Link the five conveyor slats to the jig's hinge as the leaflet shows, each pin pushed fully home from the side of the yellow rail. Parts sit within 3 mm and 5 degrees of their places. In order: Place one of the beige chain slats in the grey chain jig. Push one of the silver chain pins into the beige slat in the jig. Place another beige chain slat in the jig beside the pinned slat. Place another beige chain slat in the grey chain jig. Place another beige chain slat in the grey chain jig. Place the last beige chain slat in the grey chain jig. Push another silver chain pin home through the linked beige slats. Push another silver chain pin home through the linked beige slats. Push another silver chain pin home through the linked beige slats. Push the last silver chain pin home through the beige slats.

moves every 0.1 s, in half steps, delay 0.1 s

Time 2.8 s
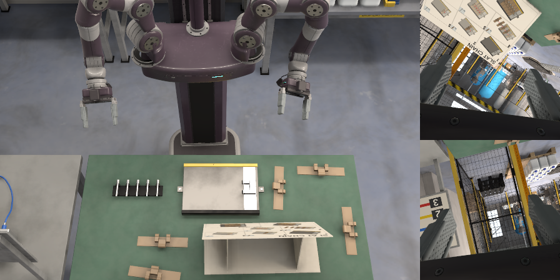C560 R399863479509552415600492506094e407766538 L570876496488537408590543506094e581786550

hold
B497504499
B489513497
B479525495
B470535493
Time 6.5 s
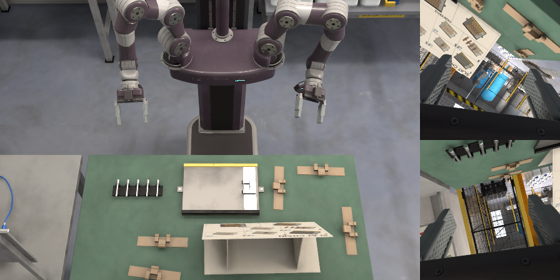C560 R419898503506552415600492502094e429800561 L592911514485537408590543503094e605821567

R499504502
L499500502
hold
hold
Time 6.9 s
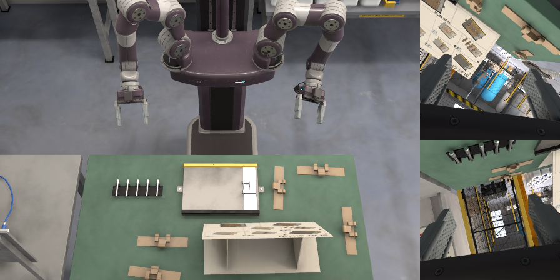C560 R419899503506552415600492502094e430801561 L592911514485537408590543502094e604821567

hold
R498500499500498503500
R497506490501492508500
R492514477503482520500
R487522461505470534500
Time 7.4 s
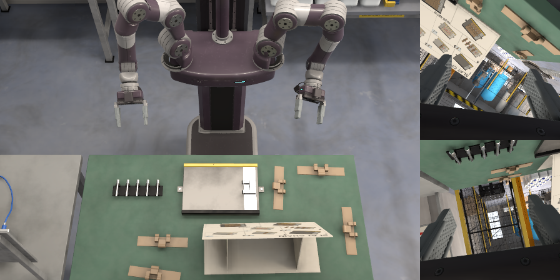C560 R419900500508554416600500509094e429802559 L592911514485537408590543502094e604821567

R483528445507458545500
R482534427506446556500
R482540410505438568500
R487544393502430578500
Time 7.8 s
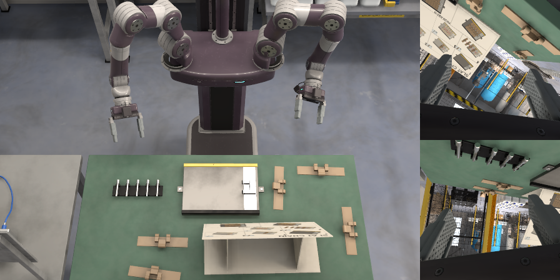C560 R415908485516562423581537546094e426808549 L592911514485537408590543502094e604821567

R494544379500426584500
R507540366495422591500
R521536354490418595500
R534530349489416596500
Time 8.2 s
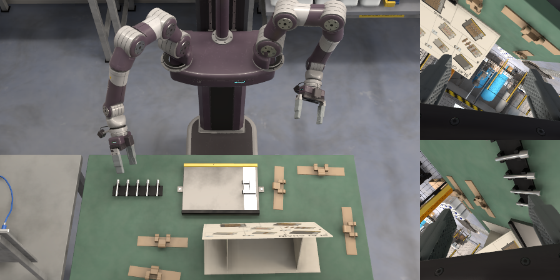C560 R416918456516571431506569572094e428820531 L592911514485537408590543503094e604821567

R549522350486420594500
R565512354482426591500
R579504365480432587500
R587494378478438581500
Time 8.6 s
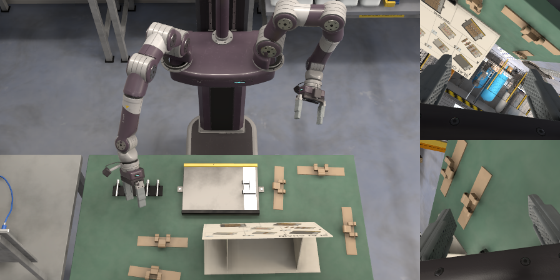C560 R432922421506571429420546539094e440834515 L592911514485537408590543503094e604821567

R586488397478446571500
R582484416481456560500
R573484434483464550500
R559486454487474538500
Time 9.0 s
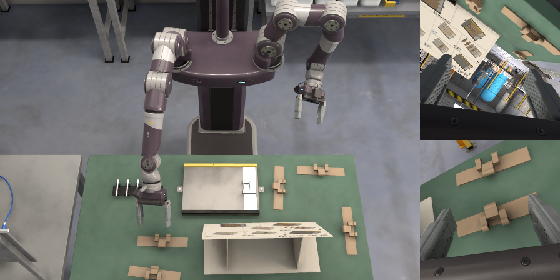C560 R447920406502564423401514509094e452845509 L592911514485537408590543503094e604821567

R540488472489484525500
R519490487493492512500
R505496496
hold
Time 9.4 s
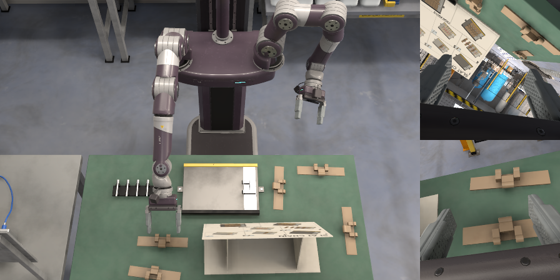C560 R453919402500561421400502501094e455848508 L592911514485537408590543503094e604821567

R499498502
hold
R498502503500500500483
R495514504
R489530505502502501500
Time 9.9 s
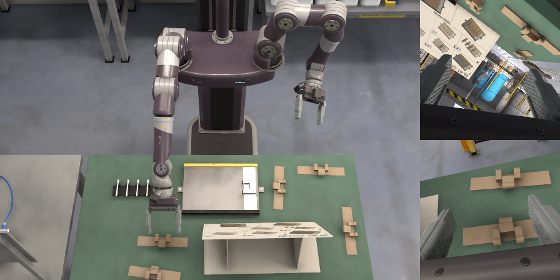C560 R452920402500561421400502501077e455850508 L592911514485537408590543503094e604821567

R486548505503502502500
R485562507504502501500
R484564508504502501500
R485558507503502502500
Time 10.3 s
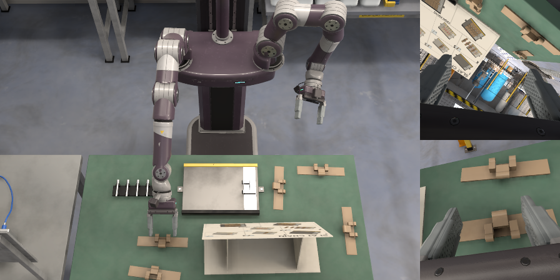C560 R450931403499563422400501502077e454859506 L592911514485537408590543503094e604821567

R492546504
R498536503
R499528502
R499518502
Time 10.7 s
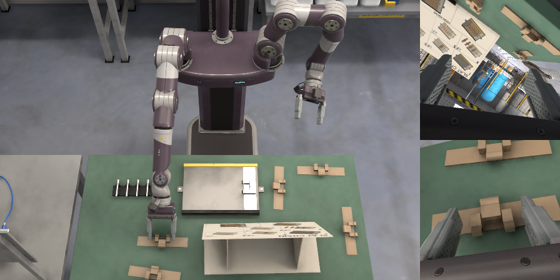C560 R448941403498564423400500503077e454867506 L592911514485537408590543503094e604821567

R499508502
hold
hold
hold
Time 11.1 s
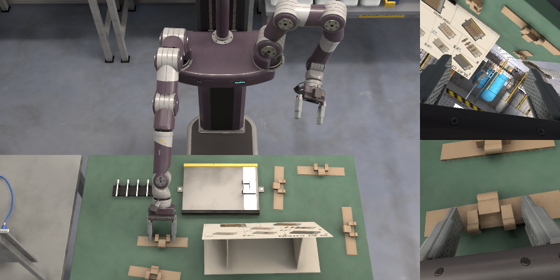C560 R448943403498564423400500503077e454868506 L592911514485537408590543503094e604821567

hold
R498496503
hold
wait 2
R500498503500500500468
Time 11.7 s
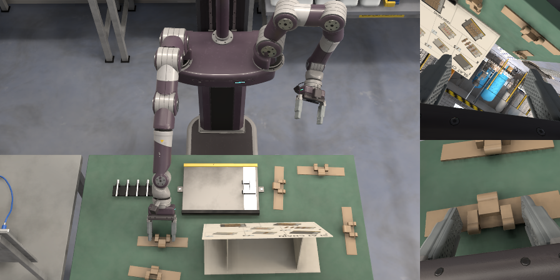C560 R448943403498564423400500503077e454868506 L592911514485537408590543503094e604821567

hold
hold
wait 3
R498484503
R499466504
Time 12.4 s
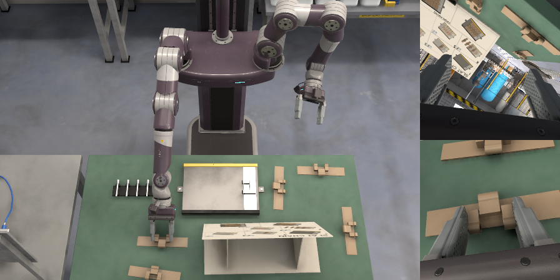C560 R448943404498564423400500503057e454867506 L592911514485537408590543503094e604821567

R504442508500498500500
R513428519501492498500
R532436541501480498500
R551458560500468500500
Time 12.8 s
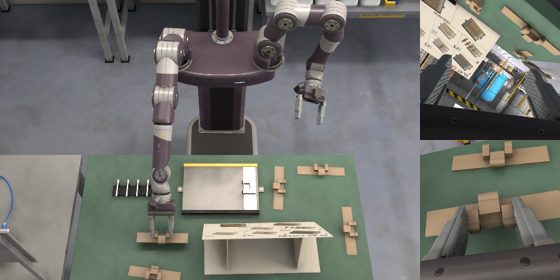C560 R452929407503564423400500496057e454854511 L592911514485537408590543502094e604821567

R559476568500462500500
R559488571501460498500
R561492572501460498500
R561492572500460500500
